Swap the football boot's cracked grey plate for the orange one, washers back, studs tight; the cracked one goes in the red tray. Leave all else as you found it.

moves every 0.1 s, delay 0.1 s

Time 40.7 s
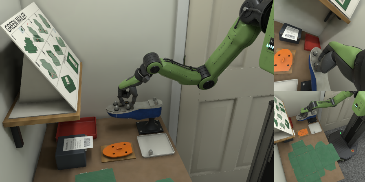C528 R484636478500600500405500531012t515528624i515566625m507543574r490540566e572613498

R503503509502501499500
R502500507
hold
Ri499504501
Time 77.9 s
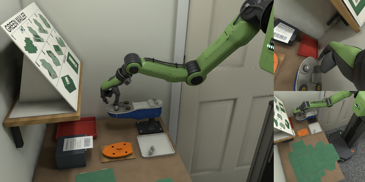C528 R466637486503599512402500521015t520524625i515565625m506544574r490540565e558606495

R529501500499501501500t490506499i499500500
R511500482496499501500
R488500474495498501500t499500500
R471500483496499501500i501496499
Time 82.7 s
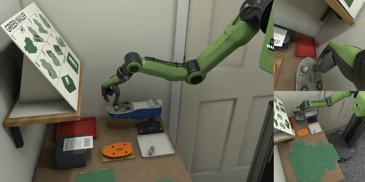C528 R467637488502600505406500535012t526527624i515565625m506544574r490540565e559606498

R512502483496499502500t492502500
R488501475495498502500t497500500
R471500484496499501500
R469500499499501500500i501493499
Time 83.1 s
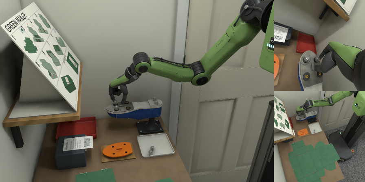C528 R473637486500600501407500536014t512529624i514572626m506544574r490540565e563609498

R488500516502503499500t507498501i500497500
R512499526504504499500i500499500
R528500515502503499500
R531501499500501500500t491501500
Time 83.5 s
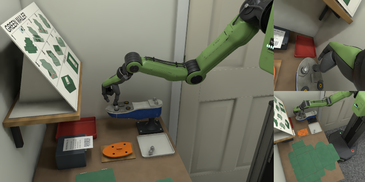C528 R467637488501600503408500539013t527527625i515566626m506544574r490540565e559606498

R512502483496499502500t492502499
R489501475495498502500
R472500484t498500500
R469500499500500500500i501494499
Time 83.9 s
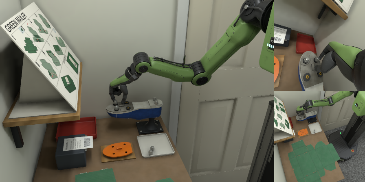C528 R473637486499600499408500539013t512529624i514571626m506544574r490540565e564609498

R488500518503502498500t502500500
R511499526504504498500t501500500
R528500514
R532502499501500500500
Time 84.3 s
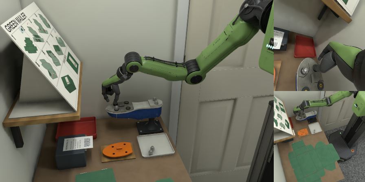C528 R467637488501600501409500541014t525526625i515566625m506544574r490540565e559606498

R512502483497497502500t495503499
R488500475496496502500t499501500
R472500485
R470501500500500499500
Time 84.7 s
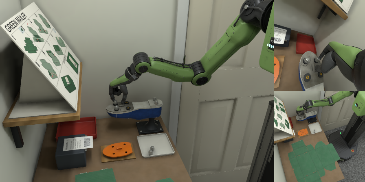C528 R472637486499600499408500539013t512529624i514571626m506544574r490540565e563609498

R489501518503502498500
R510499527504503499500
R520499519503503499500
R519501507t489499500
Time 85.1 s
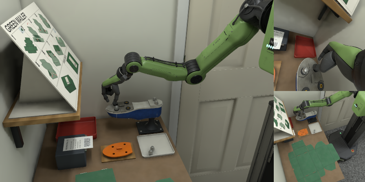C528 R466637488500600501409500541011t527529624i515566625m506544574r490540565e559606498

R510506498500499500500t484499500
R498505490498497501500t491500499
R495502489t498500500
R497500493
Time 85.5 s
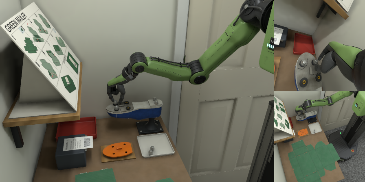C528 R471638489500600501409500541012t514528624i515566625m506544574r490540565e562608499

R500499497t502500500
hold
Rt501504500i500496500
R500501500500500500500i500495500
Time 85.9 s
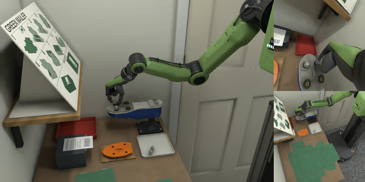C528 R470638487500600500408500540012t515528624i515566625m506544574r490540565e561608498

Rt500504500i500495500
Rt500499500i500495500
Rt501500500i500498500
R500500500t501505499i501495498
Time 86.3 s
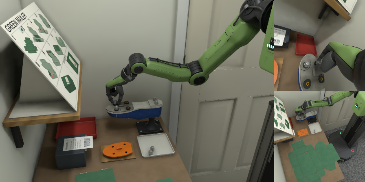C528 R470638487500600500408500540007t515530624i515561626m506544574r490540565e562608498

Rt501510498i502491497m500500497r500501498
Rt500509498i501492497r500500497
R500499500m500500497r500500497
R500498500t500508498i501491498m500500497r500500497
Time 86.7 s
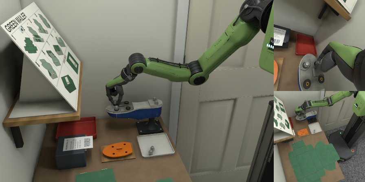C528 R470638487501600500408500540005t515531624i516560625m506544572r490540564e561608498

R500497500m500500497r500500497
R500497500i501491497m500500497r500500497
R500497500t500510497m500500497r500501497
R501496500t501511497i502490497m500500497r500501497
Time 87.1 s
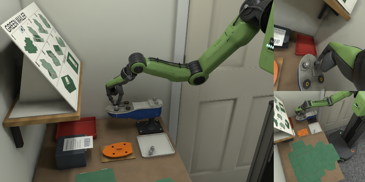C528 R470638487501600500408500540006t515531624i516559626m506544568r490540560e561608498

Rt501512496i502490496m500500497
R501498500500501500500t501511497m500500497r500501498
R500497500
R500490499500501500500m500501498r500501499
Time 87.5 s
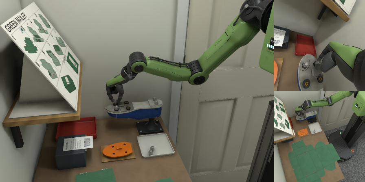C528 R470637487500600500409500540005t515532624i516559625m506544565r490541557e561608498

R502484496
R513484484500496500500
R525489471500490500500
R532496463500486500500
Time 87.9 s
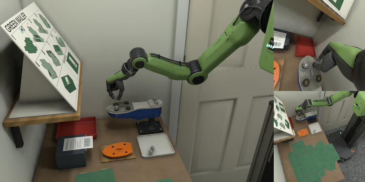C528 R472631484500600500408500539005t514532624i516559625m506545563r490542556e561608498

R534500460500484499500
R533502459500482499500t503511497i501490497r500501500
R532503460500482500500
R532504461500482500500
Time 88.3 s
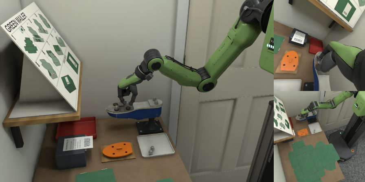C528 R486630468500600500401500517005t515532624i516559625m506545563r490543556e571614492

R532506463500482499500
R534515467500483499500
R535525473499485500500
R536532479499487500500
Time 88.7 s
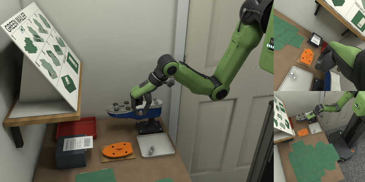C528 R500634454500600501400500490005t516532624i516559625m506545563r490543556e583620483

R535536484500489500500
R533539486500490500500
R529540488500492499500
R520539492500495499500
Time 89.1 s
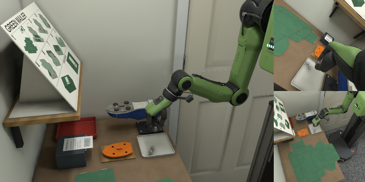C528 R515649447500600500404500473005t516532624i516559625m506545563r490543556e603623479

R510536495
R504527498
R501517499
R500508499500500501500
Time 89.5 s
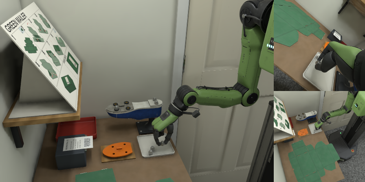C528 R521663444501600500405501468005t516532624i516559625m506545563r490543556e611623478

hold
R501500500
hold
hold
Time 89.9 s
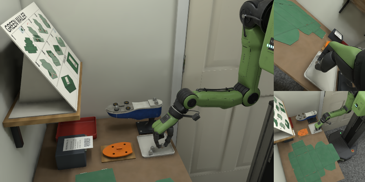C528 R521666444500600500405500468005t516532624i516559625m506545563r490543556e612623478

hold
R499505500
R498511499
R498513499
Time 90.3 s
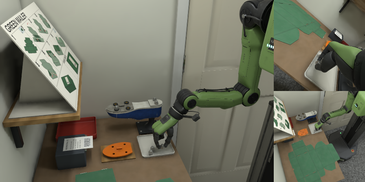C528 R521667444500600500405500468005t516532624i516559625m506545563r490543556e612623478

R499511499
R500508500499500501500
R500505500
R500503500500500500500
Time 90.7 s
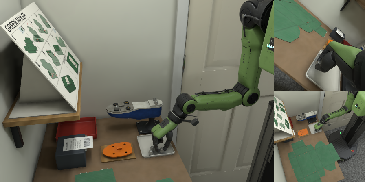C528 R520671444499600500405499468005t516532624i516559625m506545563r490543556e612623478

hold
R500500500
hold
Rt501509498i501493498
Rt500503499i500498499
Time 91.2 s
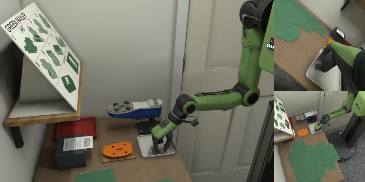C528 R520672444500600500405500468005t516532624i516559625m506545563r490543556e612623478

Rt500499500i500501500
Rt500498500i500502500
Rt501497500i500503500
hold
Rt500498500i500502500m500500502r500499502
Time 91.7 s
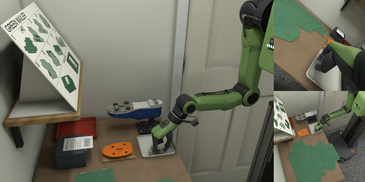C528 R520672444500600500405500468010t516529624i516563625m506545563r490543556e612623478

Ri499502500r500499505
R500499500m500499507r500497506
R500496500m500497506r500498506
R500492500m500499507r500499505
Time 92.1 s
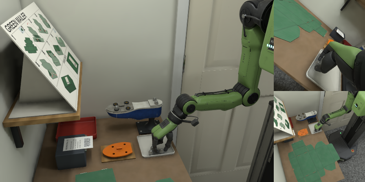C528 R520672444500600500405500468012t516528624i515565625m507544567r490541561e612623478

R500485500m500500505
R500479500r500500502
R500478500t499500500
R499477500m500500501
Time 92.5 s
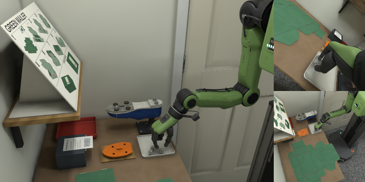C528 R520665444499600500405499468012t516528624i515565625m507543573r490540566e612623478

R493469502500502500500
R486460505500504500500
R477458508500506500500
R469461511500508499500
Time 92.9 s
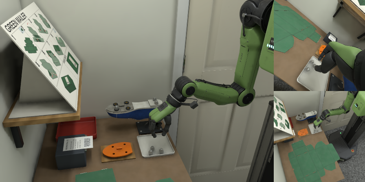C528 R516650446499600500404499472012t515528624i515565625m507543574r490540566e607623478

R465463514500510499500
R464465516500512499500
R462472521500514500500
R461480527500515500500
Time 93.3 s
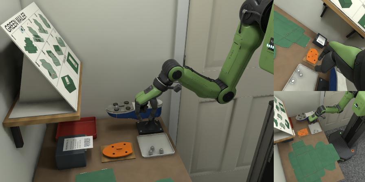C528 R501635451500600499401500488012t515528624i515565625m507543574r490540566e587621481

R460488532501517500500
R460494535500517500500
R460497536500517500500
R462499535500515500500
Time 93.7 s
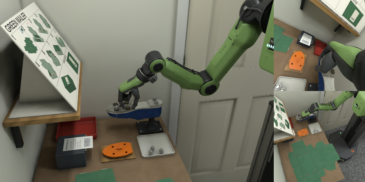C528 R484630465501600500401501513012t515528624i515565625m507543574r490540566e571615487

R469508529501511501500
R478518521501506501500
R489519512
R497516505
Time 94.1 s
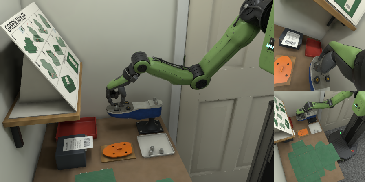C528 R472635475501600500404501527012t515528624i515565625m507543574r490540566e562610492

R502509506501500500500
R504503509502501500500
hold
R501500502
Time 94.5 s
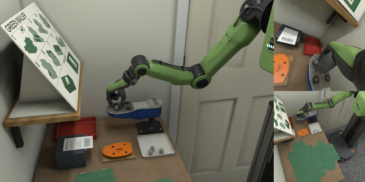C528 R472638478501600501404500527012t515528624i515565625m507543574r490540566e563610494

hold
R500500500
R502500500
R510500500
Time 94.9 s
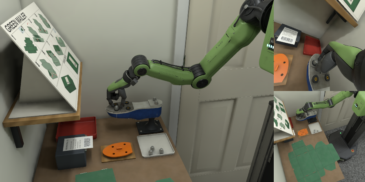C528 R472638478501600501404500527012t515528624i515565625m507543574r490540566e563610494

R516500497
R506500485498498500500
R490500475496496501500
R475500481
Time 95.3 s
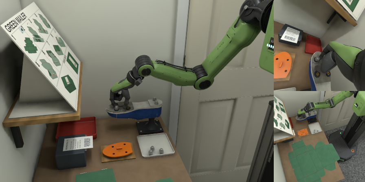C528 R475638476500600499403500526015t515528624i514572626m507543574r490540566e566612494

R471500498500500500500i501492499
R486499517503502499500i500498500
R507499527504503499500i501500500
R525500518i500501500
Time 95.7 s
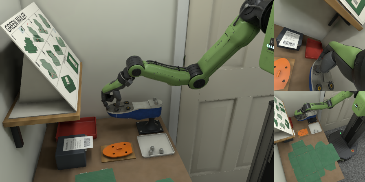C528 R467638476501600500403501526012t523527625i515565625m507543574r490540566e559608490

R533502503t489501500
R517503487497498500500t487502500
R492500475495497501500t497501500
R474500480497497501500
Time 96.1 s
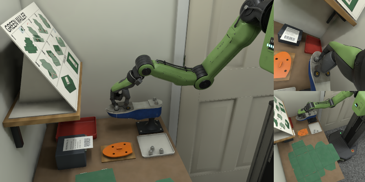C528 R476638476500600499404500526014t514528624i514571626m507543574r490540566e566612494

R470500495500499500500t502500500i501493499
R487499516503502499500i500498500
R508499528504503499500
R525500518
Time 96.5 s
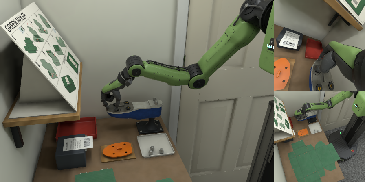C528 R467638476501600500404501526011t523528625i515565626m507543574r490540566e559608490

R533502503t489499500
R517502487498498500500t485499500
R493500475495496501500t496500500
R475501481497497501500t499500500i501496499
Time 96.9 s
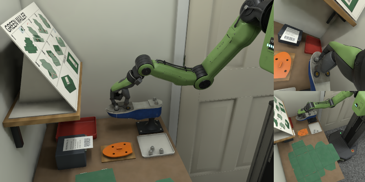C528 R476638476500600499403500526014t514528624i514571626m507543574r490540566e566611494

R470500496500500500500i501493498
R486499516503502499500t501500500i500498499
R508499527504503499500t501500500
R526500518i500501501
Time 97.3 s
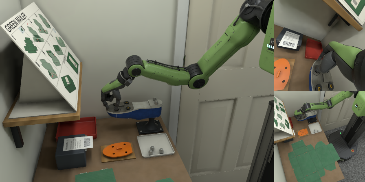C528 R467637476501600500404501526012t523527625i515565625m507543574r490540566e559608490

R533502503t489500500
R517503487498498501500t487501500
R493501475495496501500t497500500
R475501481i501497499
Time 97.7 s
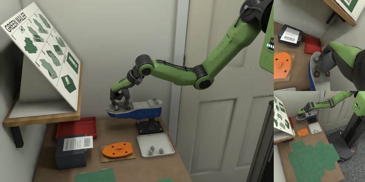C528 R476637476500600499403500526014t514528624i514571626m507543574r490540566e566612494

R470500495500499499500t501500500i501493498
R486499516503502499500t501500500i500498499
R508499527504503499500
R526500518503502500500
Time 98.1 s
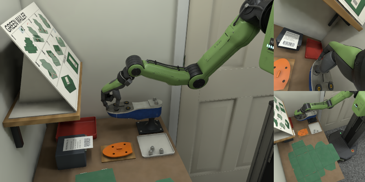C528 R467637476501600500404501526011t523528625i515565625m507543574r490540566e559608490

R533502503501500500500t489499500
R517502487497498501500t487500500
R493501475495497501500t496500500
R475502481t499500500
